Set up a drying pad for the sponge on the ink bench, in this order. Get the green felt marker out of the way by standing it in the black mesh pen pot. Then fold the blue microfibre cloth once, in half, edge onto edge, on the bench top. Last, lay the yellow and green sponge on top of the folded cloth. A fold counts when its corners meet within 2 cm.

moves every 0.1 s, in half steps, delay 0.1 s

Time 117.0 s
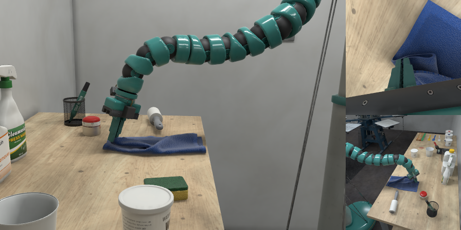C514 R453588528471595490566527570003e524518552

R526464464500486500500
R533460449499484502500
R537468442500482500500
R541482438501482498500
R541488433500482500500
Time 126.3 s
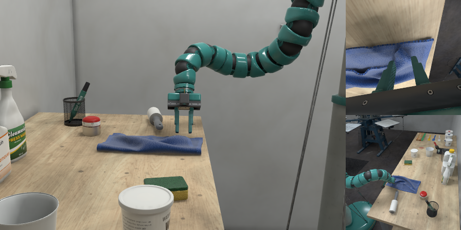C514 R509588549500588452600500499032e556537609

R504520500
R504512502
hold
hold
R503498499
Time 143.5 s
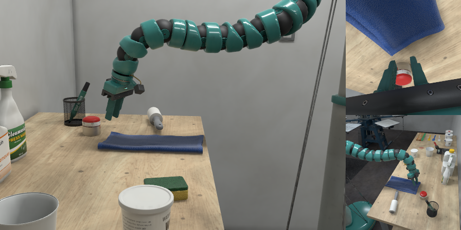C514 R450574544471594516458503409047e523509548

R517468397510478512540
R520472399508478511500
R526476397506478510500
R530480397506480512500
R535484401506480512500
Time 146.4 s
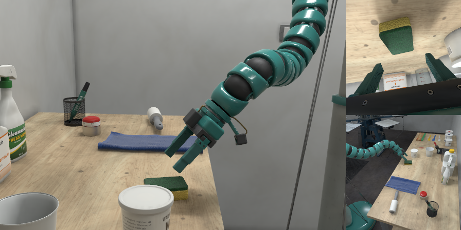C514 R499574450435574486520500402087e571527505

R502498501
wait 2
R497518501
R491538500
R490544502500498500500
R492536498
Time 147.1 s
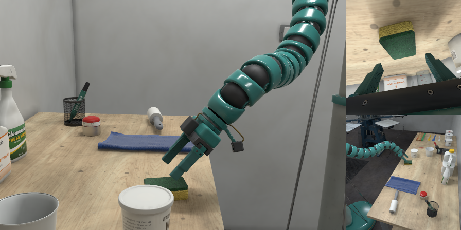C514 R497580450435574486521500402087e570528505

R495534502
R495530497
R496530500
R498524499
R500514500
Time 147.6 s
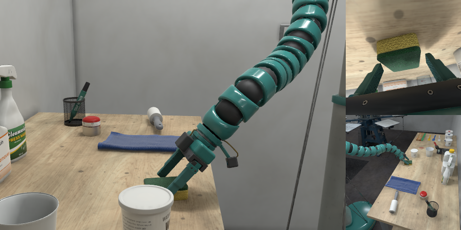C514 R495589450435574486521500402087e569528502

hold
hold
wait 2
R503496499500500500460
R503498499500500500460
R502498501499500502460
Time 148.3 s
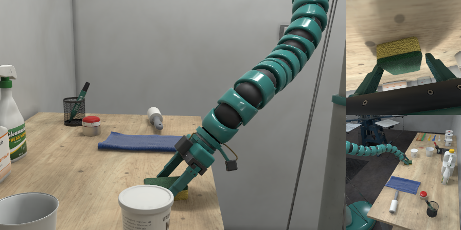C514 R495590449435574486521500402068e569528502

R502498501499500502466
hold
hold
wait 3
R502498501500500500497
hold
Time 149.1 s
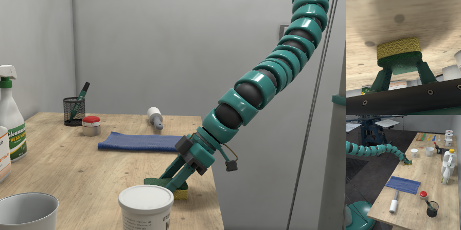C514 R495590450434574485521500402047e569528502

hold
R500478518500502500500e500500513
R497456534500504500500e495510538
R496444549502506501500
R494446562500508500500
R494456577500510500500
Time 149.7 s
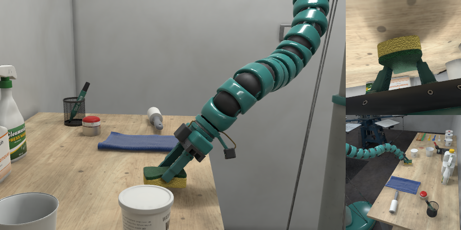C514 R494581457434574487518500402046e568531513

R491472596502514501500
R489488610502516501500
R487494614500516500500
R488500616501518498500
R489498615500518500500
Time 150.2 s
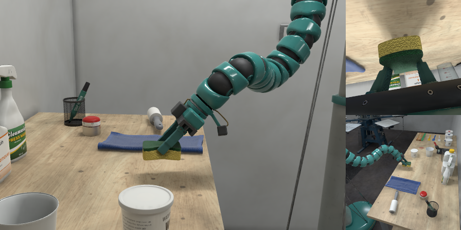C514 R491575483433574495507499400046e563537534

R490502617502518501500
R488498616502518501500
R488498616501518498500
R488500616501518498500
R491502611500516500500
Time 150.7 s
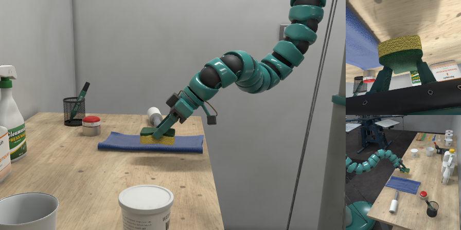C514 R487575513433574506491500400046e561541555

R491508605502514501500
R493512583500512500500
R494520562500508500500
R498528546
R500532538
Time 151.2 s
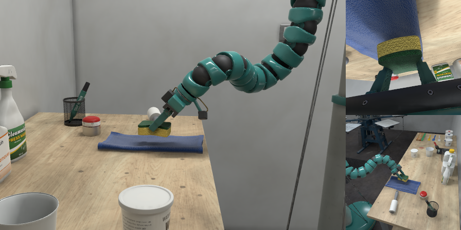C514 R484579535434574512482500402046e562544569

R500532533
R499530529
R500520518
hold
hold
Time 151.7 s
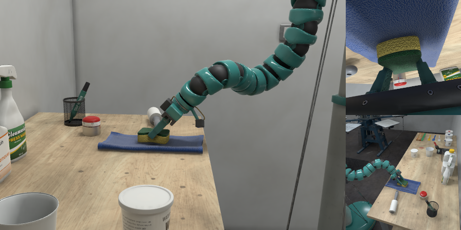C514 R483587542434574512482500402046e564547573

R504498502
hold
R502498501500500500540
R503498499
hold
hold
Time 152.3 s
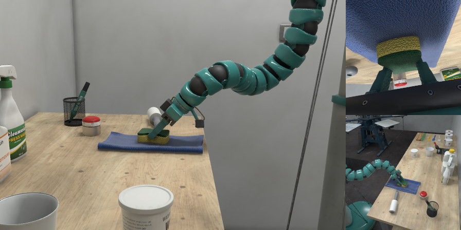C514 R483587542434574512482500402067e564547574

hold
hold
R503490499
R503466499e488482506
R502440501
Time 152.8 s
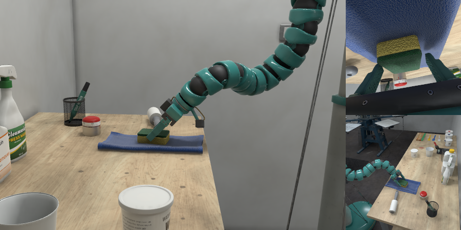C514 R484585542434574512482500402086e563546574

R502420501
R502420501
R501430498
R502450501
R502474501
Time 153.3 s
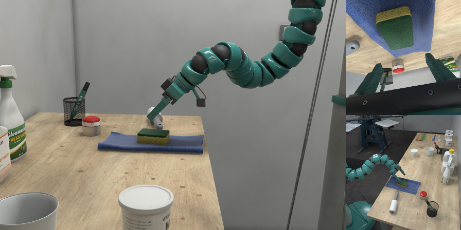C514 R484567542434574512482500402086e559538574

R502490501
hold
hold
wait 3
R504498497
hold
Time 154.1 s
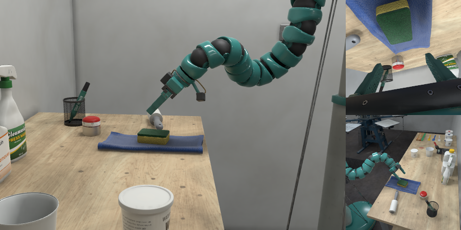C514 R483565542434574512482500402086e559537573

hold
hold
hold
hold
hold
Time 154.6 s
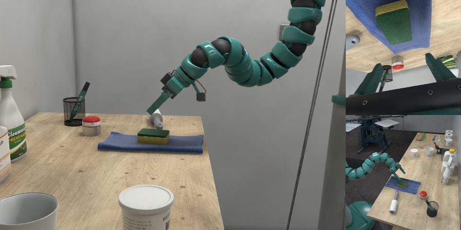C514 R483565542434574512482500402086e559538573

hold
hold
hold
hold
hold
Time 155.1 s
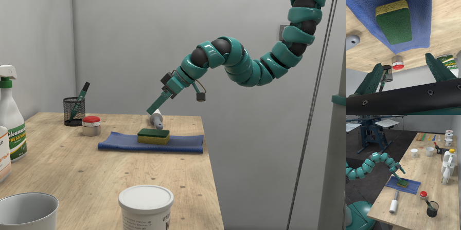C514 R483565542434574512482500402086e559537573

done
